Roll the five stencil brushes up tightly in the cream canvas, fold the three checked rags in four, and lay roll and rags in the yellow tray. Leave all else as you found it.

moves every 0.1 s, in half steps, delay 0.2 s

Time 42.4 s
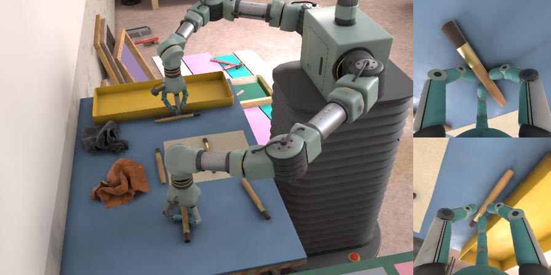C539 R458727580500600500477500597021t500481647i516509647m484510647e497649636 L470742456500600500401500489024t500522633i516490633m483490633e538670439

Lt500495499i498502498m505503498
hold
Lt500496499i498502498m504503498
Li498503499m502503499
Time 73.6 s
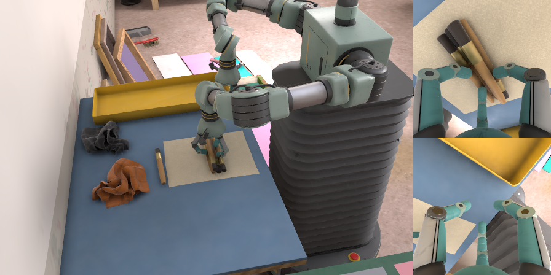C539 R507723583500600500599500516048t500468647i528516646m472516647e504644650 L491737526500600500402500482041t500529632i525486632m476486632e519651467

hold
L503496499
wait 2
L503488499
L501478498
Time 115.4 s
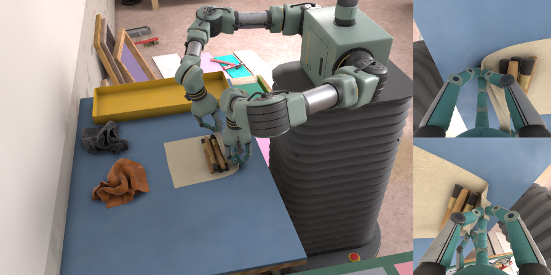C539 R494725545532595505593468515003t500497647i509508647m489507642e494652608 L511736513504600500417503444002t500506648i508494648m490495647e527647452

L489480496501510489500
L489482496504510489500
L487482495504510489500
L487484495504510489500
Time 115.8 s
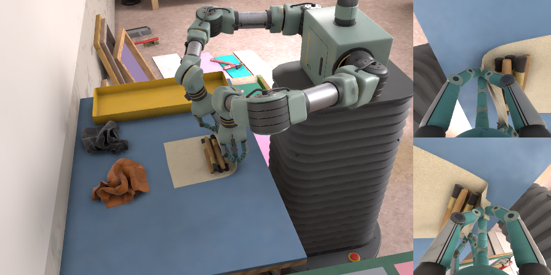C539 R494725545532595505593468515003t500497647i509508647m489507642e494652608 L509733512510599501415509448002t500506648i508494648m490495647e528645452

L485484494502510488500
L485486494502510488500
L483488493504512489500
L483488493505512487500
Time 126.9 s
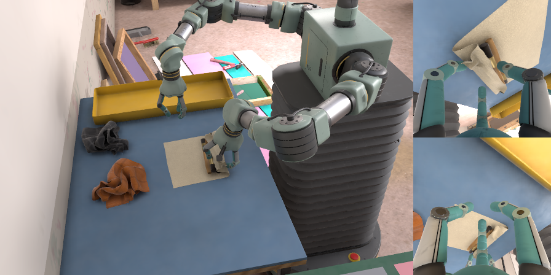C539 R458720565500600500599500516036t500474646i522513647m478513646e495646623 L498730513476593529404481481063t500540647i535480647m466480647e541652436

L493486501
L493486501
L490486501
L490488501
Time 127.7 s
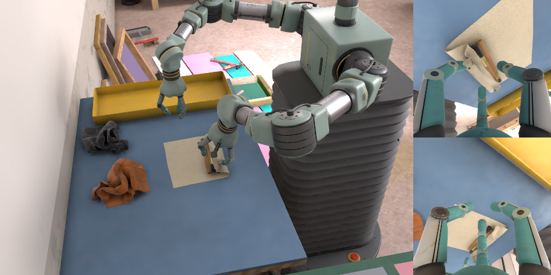C539 R458720565500600500599500516036t500474646i522513647m478513646e495645623 L494726512476593529404481481063t500540647i535480647m466480647e540649437

L486496501
L486498501
L487498499
L488500500
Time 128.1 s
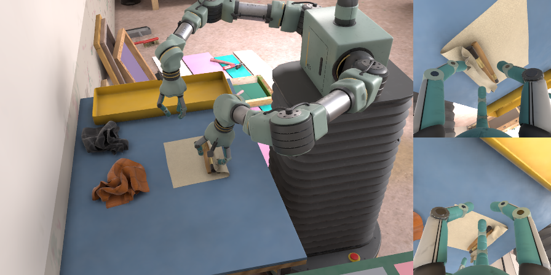C539 R458720565500600500599500516036t500474646i522513647m478513646e495645623 L491725512476593529404481481063t500540647i535480647m466480647e539649438

L486500501
L486500501
L486500501
L488500500
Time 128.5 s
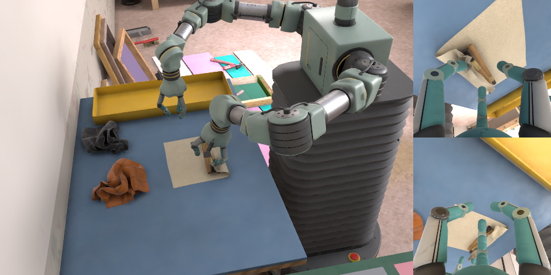C539 R458720565500600500599500516036t500474646i522513647m478513646e495645623 L488726512476593529404481481063t500540647i535480647m466480647e538649438

L488502500
L487502502
L486502501
L487502502
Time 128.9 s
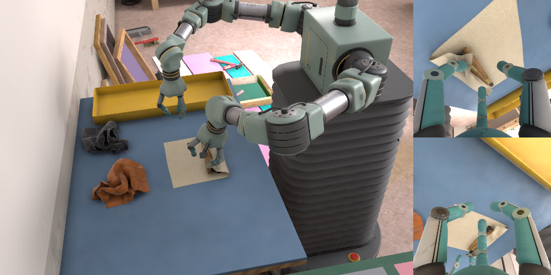C539 R458720565500600500599500516036t500474646i522513647m478513646e495645623 L485726512476593529404481481063t500540647i535480647m466480647e537650439

L490502501
L493502501
L493502501
hold
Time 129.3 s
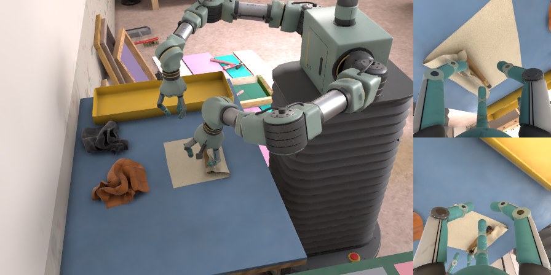C539 R458720565500600500599500516036t500474646i522513647m478513646e495645623 L483727512476593529404481481063t500540647i535480647m466480647e536650441

hold
hold
hold
R498496508
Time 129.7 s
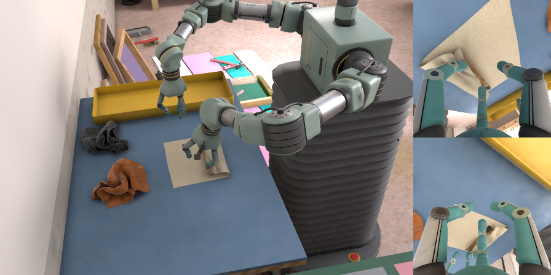C539 R458720565500600500599500516036t500474646i522513647m478513646e495645623 L481728512476593529404481481063t500540647i535480647m466480647e535651441

R493496517 L503496504
R486494526 L503494506
R480494532 L504494509
R474492538 L504494509
R472492542 L506494510
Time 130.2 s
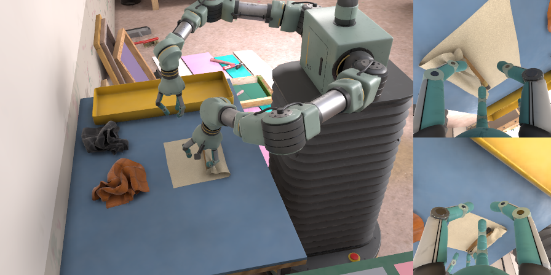C539 R456720568500600500599500516036t500474646i522513647m478513646e495645624 L482727513476593529404481481063t500540647i535480647m466480647e535651441

R471492545 L505492512
R471492545 L505492512
R470492547 L506492510
R471492545 L506492510
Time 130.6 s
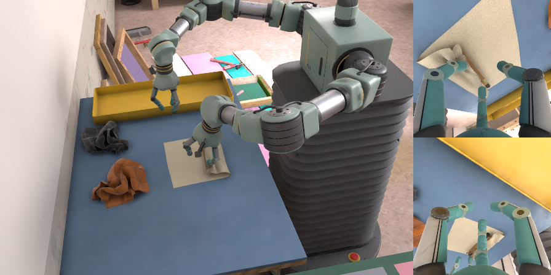C539 R451719575500600500599500516036t500474646i522513647m478513646e496645627 L482727514476593529404481481063t500540647i535480647m466480647e535650442

R472492542 L506492517
R477492538 L506492526
R486494526 L509492537
R492496514 L512492548e475490534
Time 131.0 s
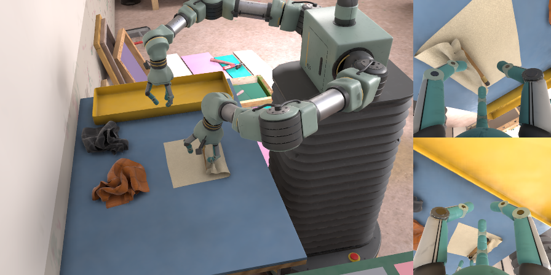C539 R446718582500600500599500516036t500474646i522513647m478513646e497645630 L483726516476593529404481481063t500540647i535480647m466480647e534650443

L514492553e472490539
L513494555e471492541
L511496554e471502541
L511496554e471504541
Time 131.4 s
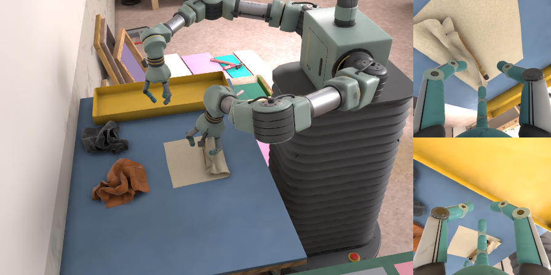C539 R443718585500600500599500516036t500474646i522513647m478513646e497645631 L484725525476593529404481481063t500540647i535480647m466480647e530648448

L510500556
L509500555500500500500
L508502548
L506500540
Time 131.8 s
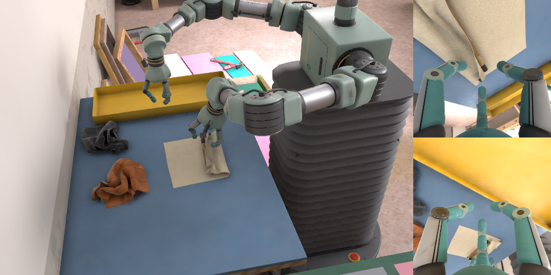C539 R443718585500600500599500516036t500474646i522513647m478513646e497645631 L486725535476593529404481481063t500540647i535480647m466480647e525648455

L506498531
L504498523
L504498514
hold
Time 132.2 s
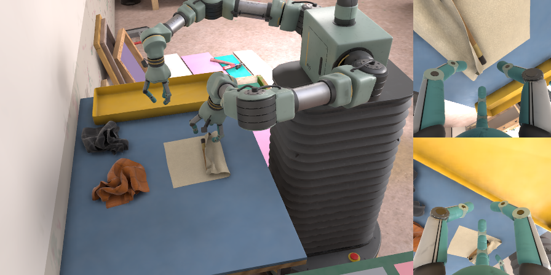C539 R443718585500600500599500516036t500474646i522513647m478513646e497645631 L487725542476593529404481481063t500540647i535480647m466480647e522649461

hold
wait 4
L504498497
R504496497
hold
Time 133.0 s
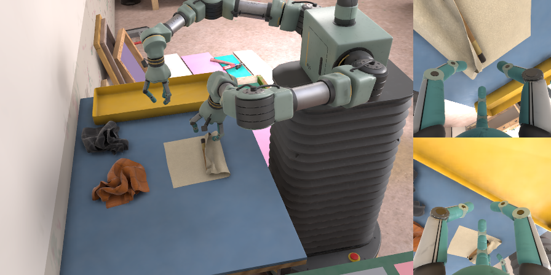C539 R443718585500600500599500516036t500474646i522513647m478513646e497645631 L487725543476593529404481481063t500540647i535480647m466480647e521649462

hold
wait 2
L501498503
L500498504
L500498509
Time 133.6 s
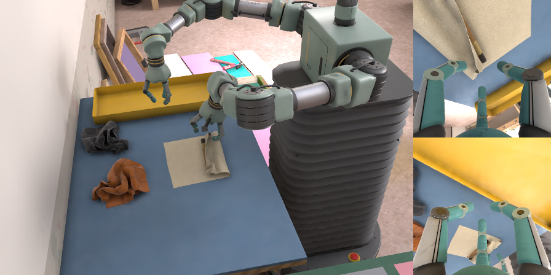C539 R443718585500600500599500516036t500474646i522513647m478513646e497645631 L487725543476593529404481481063t500540647i535480647m466480647e521649462

L498498512
L499498515
L498498517
L498498517
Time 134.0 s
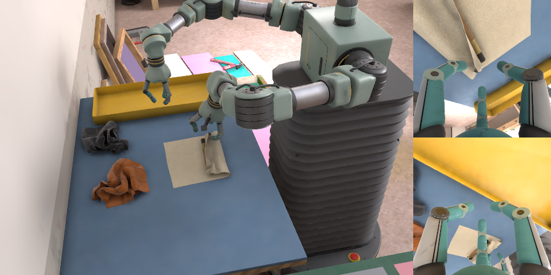C539 R443718585500600500599500516036t500474646i522513647m478513646e497645631 L486725544476593529404481481063t500540647i535480647m466480647e520649463

L497498519
L495498518
L494498515
L492500514
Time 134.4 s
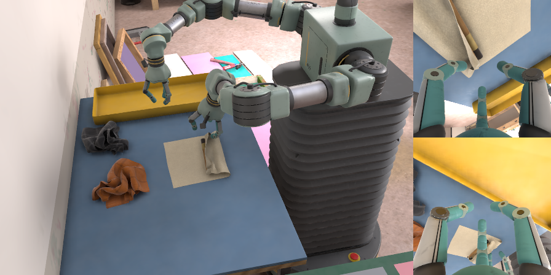C539 R443718585500600500599500516036t500474646i522513647m478513646e497645631 L485726547476593529404481481063t500540647i535480647m466480647e519649466

L491500513
L491500513
L489498512
L489500512
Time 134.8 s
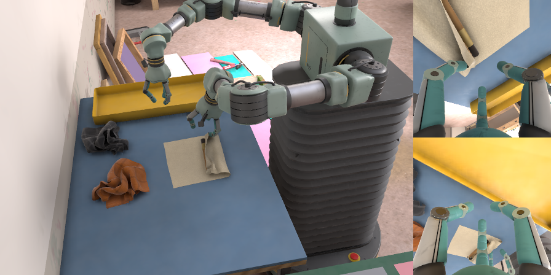C539 R443718585500600500599500516036t500474646i522513647m478513646e497645631 L484726550476593529404481481063t500540647i535480647m466480647e518650469

L489500512
L488502509
L487502507
L485502506
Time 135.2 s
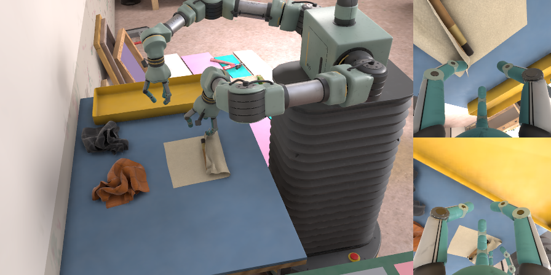C539 R443718585500600500599500516036t500474646i522513647m478513646e497645631 L481726553476593529404481481063t500540647i535480647m466480647e517651472

L485502506
L485504506
L486504504
L486504504
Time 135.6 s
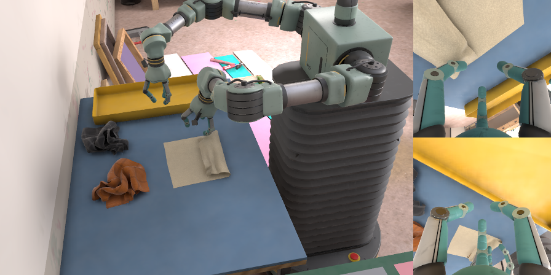C539 R443718585500600500599500516036t500474646i522513647m478513646e497645631 L479727554476593529404481481063t500540647i535480647m466480647e516652474

L486504504
L487504502
L490504501
L493502501
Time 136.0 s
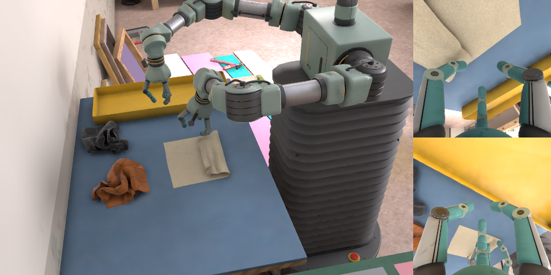C539 R443718585500600500599500516036t500474646i522513647m478513646e497645631 L475728555476593529404481481063t500540647i535480647m466480647e515653476

L496500500
L498500499
hold
hold
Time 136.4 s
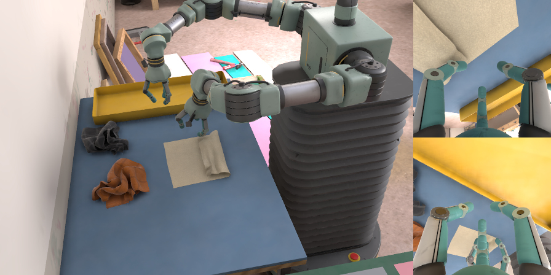C539 R443718585500600500599500516036t500474646i522513647m478513646e497645631 L473729555476593529404481481063t500540647i535480647m466480647e515654477

hold
L503490499t500504500i503498500m496498500
L503482499t500513500i511494500m489494500
L505470496498500499500t500520500i517490500m482490500
L510466490497500496500t500519500i517490500m483490500
